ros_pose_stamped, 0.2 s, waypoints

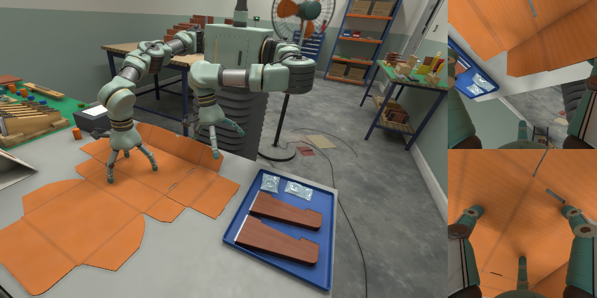R 655 -75 15, 0 0 -100, -100 4 0, 139, tips 0 -77 147, 67 39 147, -67 39 146. L 466 151 77, 1 31 -95, -5 -95 -31, 142, tips 0 104 131, 91 -52 132, -91 -52 132. Base. Camera 1034 425 476, -77 -34 -55, -45 89 8
right_pose: {position: {x: 0.6547, y: -0.0753, z: 0.0155}, orientation: {x: 0.692, y: -0.722, z: 0.001, w: 0.000}}
right_gripper: {position: 0.1389}
right_thumb: {thumb_x: 0.0000, thumb_y: -0.0774, thumb_z: 0.1467}
right_index: {index_x: 0.0669, index_y: 0.0390, index_z: 0.1467}
right_middle: {middle_x: -0.0669, middle_y: 0.0393, middle_z: 0.1464}
left_pose: {position: {x: 0.4660, y: 0.1512, z: 0.0774}, orientation: {x: -0.987, y: 0.024, z: -0.003, w: 0.157}}
left_gripper: {position: 0.1421}
left_thumb: {thumb_x: 0.0000, thumb_y: 0.1036, thumb_z: 0.1315}
left_index: {index_x: 0.0906, index_y: -0.0521, index_z: 0.1323}
left_middle: {middle_x: -0.0910, middle_y: -0.0520, middle_z: 0.1322}
base: {forward: 0.0000, left: 0.0000, turn_left: 0.000}

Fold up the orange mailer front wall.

right_pose: {position: {x: 0.6522, y: -0.0758, z: -0.0092}, orientation: {x: 0.693, y: -0.721, z: 0.000, w: 0.000}}
right_gripper: {position: 0.1376}
right_thumb: {thumb_x: 0.0000, thumb_y: -0.0768, thumb_z: 0.1466}
right_index: {index_x: 0.0677, index_y: 0.0375, index_z: 0.1480}
right_middle: {middle_x: -0.0668, middle_y: 0.0373, middle_z: 0.1473}
left_pose: {position: {x: 0.5030, y: 0.1414, z: 0.0846}, orientation: {x: -0.987, y: 0.022, z: -0.001, w: 0.157}}
left_thumb: {thumb_x: 0.0000, thumb_y: 0.1046, thumb_z: 0.1314}
left_index: {index_x: 0.0912, index_y: -0.0527, index_z: 0.1325}
left_middle: {middle_x: -0.0910, middle_y: -0.0519, middle_z: 0.1323}
base: {forward: 0.0000, left: 0.0000, turn_left: -0.001}
